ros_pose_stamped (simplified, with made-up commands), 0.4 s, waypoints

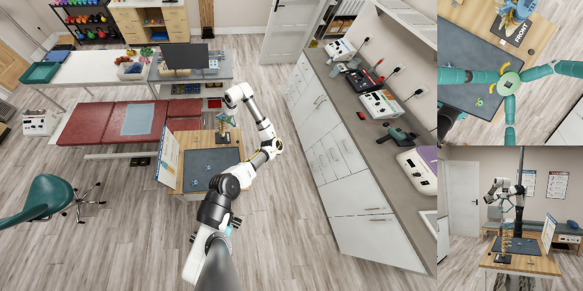R 152 -693 1192, 6 -13 -99, -92 -40 -1, 29, tips 0 -21 167, 18 10 167, -18 10 167. Base. Head -69 61. Camera -8 -73 2030, 17 -44 -88, -94 -35 0
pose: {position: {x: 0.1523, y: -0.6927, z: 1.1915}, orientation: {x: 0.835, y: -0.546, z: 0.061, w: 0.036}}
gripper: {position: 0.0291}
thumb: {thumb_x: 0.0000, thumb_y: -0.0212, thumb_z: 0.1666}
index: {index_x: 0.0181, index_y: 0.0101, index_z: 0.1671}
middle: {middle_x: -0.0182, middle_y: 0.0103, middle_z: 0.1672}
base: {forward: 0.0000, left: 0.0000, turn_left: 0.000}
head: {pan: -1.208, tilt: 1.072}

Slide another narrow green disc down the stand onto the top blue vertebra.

pose: {position: {x: 0.2193, y: -0.7815, z: 1.2198}, orientation: {x: 0.838, y: -0.545, z: 0.003, w: -0.002}}
gripper: {position: 0.0144}
thumb: {thumb_x: 0.0000, thumb_y: -0.0193, thumb_z: 0.1664}
index: {index_x: 0.0155, index_y: 0.0095, index_z: 0.1664}
middle: {middle_x: -0.0154, middle_y: 0.0096, middle_z: 0.1664}
base: {forward: 0.0001, left: 0.0000, turn_left: 0.000}
